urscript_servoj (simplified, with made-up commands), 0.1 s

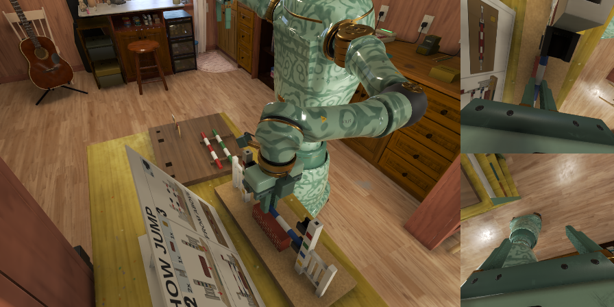R joints 124 58 -75 128 -110 139 -157, 337 -237 286, 0 0 -100, 0 -100 0, 110. L joints 87 74 -71 76 125 -117 -38, 484 553 105, 0 -1 -100, -98 -19 0, 11. Torso joints 276. Base. Camera 675 860 559, -24 -72 -65, -95 32 -1
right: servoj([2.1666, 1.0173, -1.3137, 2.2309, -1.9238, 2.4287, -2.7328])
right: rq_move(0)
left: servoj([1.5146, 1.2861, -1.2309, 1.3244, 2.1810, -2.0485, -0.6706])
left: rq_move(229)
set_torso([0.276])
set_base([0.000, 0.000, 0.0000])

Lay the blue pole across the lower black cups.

left: servoj([1.5161, 1.2843, -1.2307, 1.3214, 2.1816, -2.0508, -0.6706])
left: rq_move(199)
set_base([0.000, 0.000, -0.0001])
